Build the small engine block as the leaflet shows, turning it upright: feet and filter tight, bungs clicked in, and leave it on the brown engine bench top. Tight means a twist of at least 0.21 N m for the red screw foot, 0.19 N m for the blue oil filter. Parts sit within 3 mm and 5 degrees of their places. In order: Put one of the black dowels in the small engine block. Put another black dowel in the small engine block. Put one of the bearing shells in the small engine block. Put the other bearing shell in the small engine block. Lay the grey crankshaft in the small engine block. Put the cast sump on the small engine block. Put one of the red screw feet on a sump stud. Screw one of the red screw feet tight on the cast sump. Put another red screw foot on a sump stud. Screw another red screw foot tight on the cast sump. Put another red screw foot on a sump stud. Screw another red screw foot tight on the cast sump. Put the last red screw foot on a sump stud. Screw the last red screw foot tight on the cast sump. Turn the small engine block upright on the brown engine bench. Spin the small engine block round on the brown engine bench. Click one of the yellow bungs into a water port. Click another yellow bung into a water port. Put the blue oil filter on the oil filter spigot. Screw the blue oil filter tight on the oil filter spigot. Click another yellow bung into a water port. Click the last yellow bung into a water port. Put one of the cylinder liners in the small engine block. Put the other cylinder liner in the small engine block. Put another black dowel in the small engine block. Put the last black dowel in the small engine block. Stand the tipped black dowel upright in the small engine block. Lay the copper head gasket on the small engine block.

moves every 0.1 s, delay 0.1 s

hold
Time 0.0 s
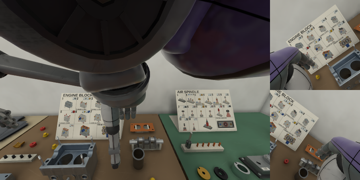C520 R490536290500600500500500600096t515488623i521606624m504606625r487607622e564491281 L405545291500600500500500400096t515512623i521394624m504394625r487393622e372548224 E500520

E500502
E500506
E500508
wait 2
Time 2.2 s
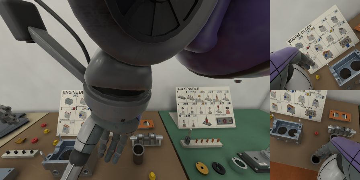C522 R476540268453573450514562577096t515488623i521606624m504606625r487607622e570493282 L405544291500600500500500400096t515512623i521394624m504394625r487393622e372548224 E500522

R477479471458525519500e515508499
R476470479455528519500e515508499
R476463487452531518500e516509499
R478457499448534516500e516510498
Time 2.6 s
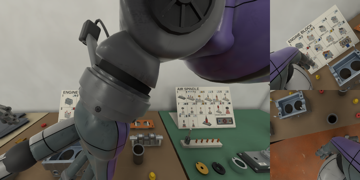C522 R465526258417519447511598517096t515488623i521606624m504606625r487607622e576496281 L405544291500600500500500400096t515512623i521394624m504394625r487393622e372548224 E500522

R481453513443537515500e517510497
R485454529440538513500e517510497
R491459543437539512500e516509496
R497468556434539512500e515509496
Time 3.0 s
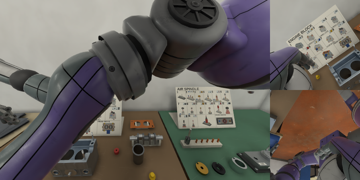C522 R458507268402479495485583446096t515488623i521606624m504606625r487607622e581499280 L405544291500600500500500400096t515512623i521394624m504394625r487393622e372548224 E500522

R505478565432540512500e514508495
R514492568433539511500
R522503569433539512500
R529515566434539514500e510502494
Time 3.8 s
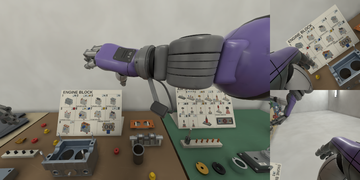C522 R479514322462553576418443500096t515488623i521606624m504606625r487607622e591501275 L405544291500600500500500400096t515512623i521394624m504394625r487393622e372548224 E500522

R554542524453546520500e507497493
R555543513459546518500e505498494
R557542505463547516500e505497493
R556538497469546513500e504498494
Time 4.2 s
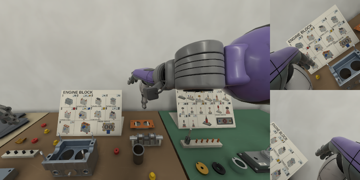C522 R503534330482588544464452580096t515488623i521606624m504606625r487607622e594502272 L405544291500600500500500400096t515512623i521394624m504394625r487393622e372548224 E500522

R555534491474546510500e504498495
R551529485478543507500e503498496
R549526481481542505500e503498496
R544520478485538502500e503498496
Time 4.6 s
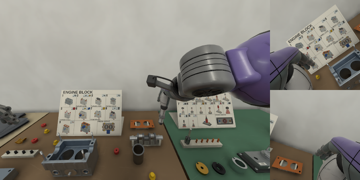C522 R528549323488598516536489593096t515488623i521606624m504606625r488607622e597502269 L405544291500600500500500400096t515512623i521394624m504394625r487393622e372548224 E500522

R540515477488534499500e502498497
R536511477490531498500e501498497
R530508479492526497500
R526505481493522496500
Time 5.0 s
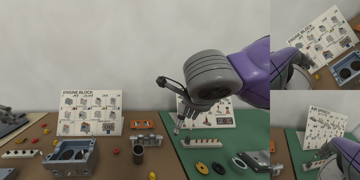C522 R542554314493600507570500571096t515488623i521606624m504606625r487607622e598501267 L405544291500600500500500400096t515512623i521394624m504394625r487393622e372548224 E500522

R520503484495517496500
R515502488496513496500
R511501491497509497500
R507500495499506498500
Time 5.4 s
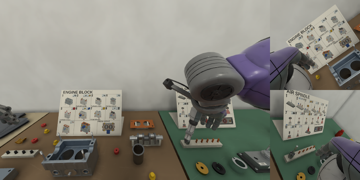C522 R551556307499600500586500552096t515488623i521606624m504606625r488607622e599501267 L405544291500600500500500400096t515512623i521394624m504394625r487393622e372548224 E500522

hold
hold
hold
E500507
E500529
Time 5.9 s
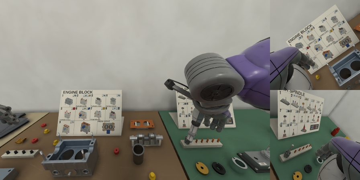C522 R552556307500600500587500550096t515488623i521606624m504606625r487607622e599501266 L405544291500600500500500400096t515512623i521394624m504394625r487393622e372548224 E500522

E500558
E500581
E500583
E500563
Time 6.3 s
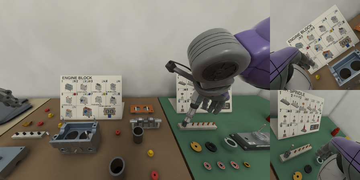C532 R552551308500600500587500550096t515488623i521606624m504606625r488607622e599497268 L405540293500600500500500400096t515512623i521394624m504394625r487393622e372544225 E500532

hold
hold
hold
hold
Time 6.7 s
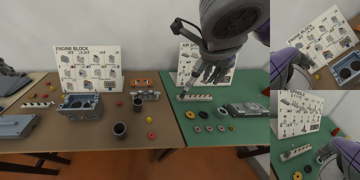C545 R552547311500600500587500550096t515488623i521606624m504606625r488607622e599493270 L405536295500600500500500400096t515512623i521394624m504394625r487393622e372539228 E500545

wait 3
Lm500503500
Li498500500m500520498r500513502
Li496500500m500547483r501546492
Li495500500m502556459r502561468
Lm502540454r502551450
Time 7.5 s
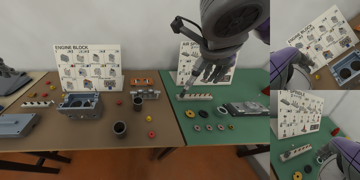C545 R552547311500600500587500550096t515488623i521606624m504606625r488607622e599492270 L405536295500600500500500400085t515512623i518395624m504429617r488424620e372539228 E500545

Li498500500m502516466r502523457
hold
Lr501501492
Lt500499500i500501500r500499494
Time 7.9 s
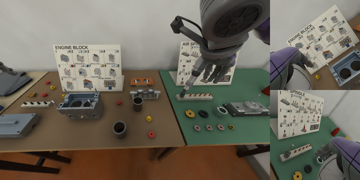C545 R552547311500600500587500550096t515488623i521606624m504606625r488607622e599492270 L405536295500600500500500400072t515512623i516395624m506456575r490460572e372539228 E500545

R503500501 L498503502500499500500t500494501i500507501
R509501503 L494508506500497500500t500488501i500511501
R519503508 L487517512500493500500t500485501i500514501
R529505512 L481526518500489500500t500487500i500514500
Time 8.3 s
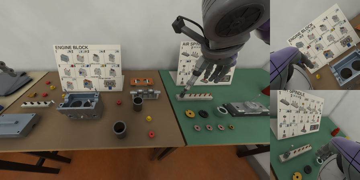C545 R553547311500600500587500550096t515488623i521606624m504606625r488607622e600493270 L404537296500600500502500400062t515506624i516402625m506456575r490460566e372540228 E500545

R538507516 L476533522500487500500t499487500i499513500
R541507517 L474536524500486500500t499486500i499513500
R541507516500500500500e518515481 L474537525500485501500t500486500i500513500
R538506515e515515484 L474536525501485501500t500489500i500512500
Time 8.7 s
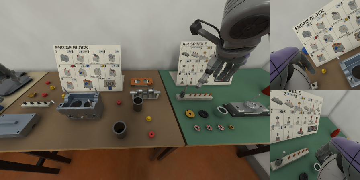C545 R568550317500600500587500550096t515488623i521606624m504606625r488607622e609501263 L394550305501600499519499402037t515489624i515419625m506456575r490459566e373546226 E500545

R530504513e511515489 L473537525501485501500t500491500i500511500
R519504508e507513494 L472537525501485501500t500492500i500505500
R509502504e503507498 L472537525501485501500t501498500i500504500
R503500501 L473536525501485500500t501497500
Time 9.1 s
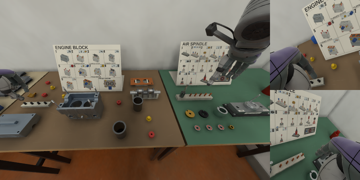C545 R581552323500600500587501550096t515488623i521606624m504606625r487607622e614507258 L382568317500600499543499410016t515476624i515432625m506456574r490459566e373544227 E500545

L474536525501485500500t500498499i500505499
L474535524501485501500t500501500i500501500e497437522
L474533523501486501500t500498500i500502500e504421535
L475531522501487500500t501491498i501508498m500500498r500500498e512441543
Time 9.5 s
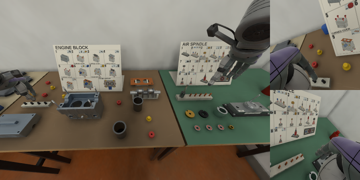C545 R582552323500600500587500550096t515488623i521606624m504606625r488607622e614507258 L372581326500600499559499419013t515474624i515435625m506456574r490459566e372528232 E500545

L481527520501489500500t500499500i500499500m500501500r500501500e513473542
L487519515501492500500t500500501e510490530
L493510509501495500500i499495501m500500501r500500501
R500500500 L497504504
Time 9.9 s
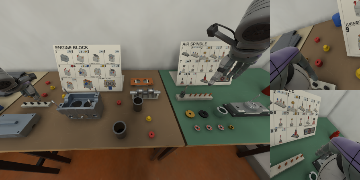C545 R582552323500600500587500550096t515488623i521606624m504606625r488607622e614507257 L363593334500600499572499430011t515472624i516435625m506457574r490460566e377512249 E500545

hold
L500500500
R500500500
L500502500
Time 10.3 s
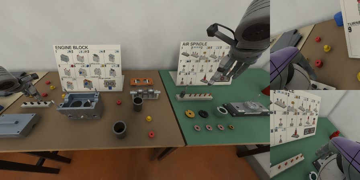C545 R582552323500600500587500550096t515488623i521606624m504606625r487607622e614507258 L363594335500600500572500431012t515472625i515434625m506456574r490460566e377512250 E500545

L499505500
L499510500
L499515500
L499519500
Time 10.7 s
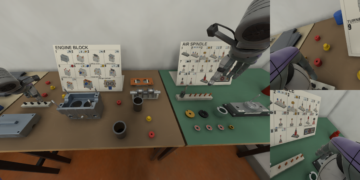C545 R582552323500600500587500550096t515488623i521606624m504606625r488607622e614507258 L362597335500600500573500431012t515472625i515434625m506456574r490460566e377512251 E500545

L499519500
L500516500
L500512500
L500506500
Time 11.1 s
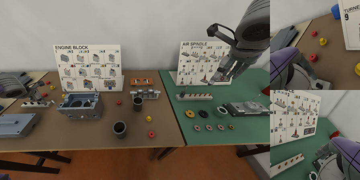C545 R582552323500600500587500550096t515488623i521606624m504606625r488607622e614507258 L362604335500600500573500431012t515472625i515434625m506456574r490460566e378514254 E500545

L500502500
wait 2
Lt500492499i500504500
hold
Li500504500
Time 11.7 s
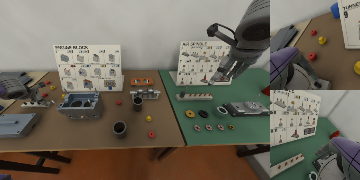C545 R582552323500600500587500550096t515488623i521606624m504606625r488607622e614507258 L362605335500600500573500431011t515471625i515435625m506456574r490460566e379515255 E500545

Lt499496500i500504500
Li500504500
Lt500497500i501504500
Lt500496500i500505500
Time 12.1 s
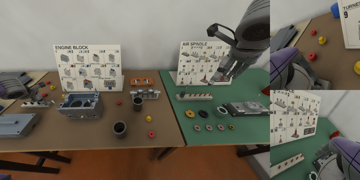C545 R582552323500600500587500550096t515488623i521606624m504606625r488607622e614507258 L362605335500600500573500431001t515464624i516440625m506456574r490460566e378515255 E500545

Lt500498499i500502499
Lt501493497i501507497m500500498r500500498
Lt501487495i502512495m500500497r500500497
L500499500t502486495i502513495
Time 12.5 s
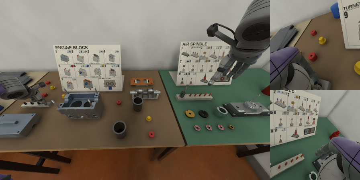C545 R582552323500600500587500550096t515488623i521606624m504606625r487607622e614507258 L362605335500600500573500431000t515463624i516442625m506456574r490460566e378515255 E500545

L500496500i502512496m500500497r500500497
L500493500m500500497r500500497
L500489500m500500497
L500488500m500500497r500499497
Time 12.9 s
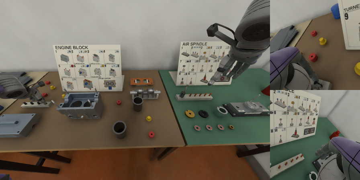C545 R582552323500600500587500550096t515488623i521606624m504606625r488607622e614507258 L362604335500600500572500431000t515462624i516442625m506456570r490460562e378514254 E500545

L500491500
L500495500m500500497r500499497
hold
Lm500500497r500499498
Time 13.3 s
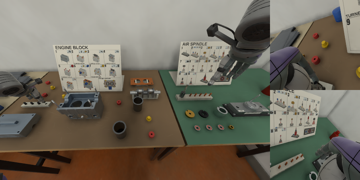C545 R582552323500600500587500550096t515488623i521606624m504606625r488607622e614507258 L362600335500600500572500431000t515462624i516442625m506456567r490459558e378513253 E500545

hold
Lm500500497r500499499
L500495500
L500488500
L500477500
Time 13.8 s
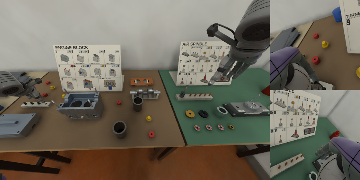C545 R582552323500600500587500550096t515488623i521606624m504606625r488607622e614507258 L362599335500600500573500431000t515462624i516442625m507456563r490457556e378513252 E500545

L500465500
L500463500
L500473499500500500500
L500484500
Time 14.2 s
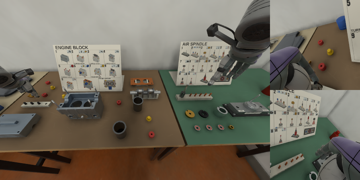C545 R582552323500600500587500550096t515488623i521606624m504606625r488607622e614507258 L362585335500600500573500431000t515462624i516442625m507456563r490457556e376510246 E500545

L500494500
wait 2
L500500500
L500499500
L499498499
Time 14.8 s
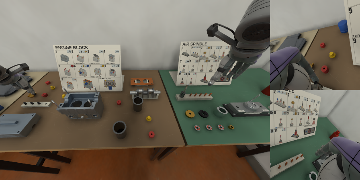C545 R582552323500600500587500550096t515488623i521606624m504606625r488607622e614507258 L362582335500600500572500431000t515462624i516442625m507456563r490457556e376510246 E500545

L499497498500499500500
L498495496
L498493495500498500500e499498494
L498492494500498500500e500495495
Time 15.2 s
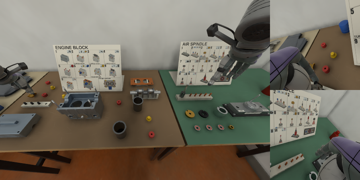C545 R582552323500600500587500550096t515488623i521606624m504606625r488607622e614507258 L362581334500600500573500432000t515462624i516442625m507456563r490457556e376510244 E500545

L499491492500497500500e499496492
L499490491500497500500e498499490
L499489490500497500500e498499490
L500489489499497500500e498499489
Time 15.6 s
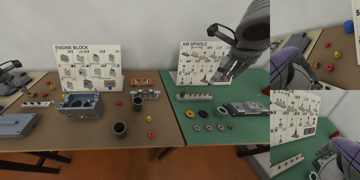C545 R582552323500600500587500550096t515488623i521606624m504606625r488607622e614507258 L361577331500600501576501435000t515462624i516442625m507456563r490457556e375509241 E500545

L502488488499497500500e498500488
L505488487499497500500e498501488
L509488487500498500500e497506487
L512488488500499500500e495516487
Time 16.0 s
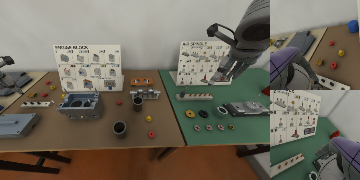C545 R582552323500600500587500550096t515488623i521606624m504606625r488607622e614507258 L362571325500600500579500438000t515462624i516442625m507456563r490457556e374510234 E500545

L514489490e495523490
L514491492e495529493
L514493494e497526499
L514492496500501500500e498520500
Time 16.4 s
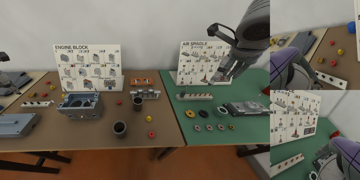C545 R582552323500600500587500550096t515488623i521606624m504606625r488607622e614507258 L367567321500600500579500439000t515462624i516442625m507456563r490457556e372518231 E500545

L515493496499502500500e499514501
L518490497500503500500e499508502
L520491497499504500500
L522489498499505500500e499510505
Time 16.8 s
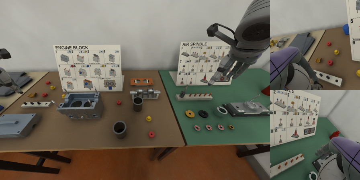C545 R582552323500600500587500550096t515488623i521606624m504606625r488607622e614507258 L374564320500600501577501437000t515462624i516442625m507456563r490457556e372524231 E500545

Re499496500 L522486498500505500500e501505506
L523486498500505499500e500505508
Re499501500 L524485498500506499500e501504509
L524483498500507500500e501501510
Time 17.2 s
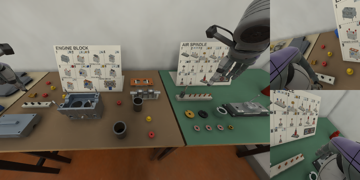C545 R582553323500600500587500550096t515488623i521606624m504606625r488607622e614507258 L384559319500600500573500431000t515462624i516442625m507456563r490457556e372528234 E500545

Re499499500 L524482498500507500500e501499510
L522482498499507500500e500498511
L521481497500507500500e501497511
L519481496500506499500e500495509
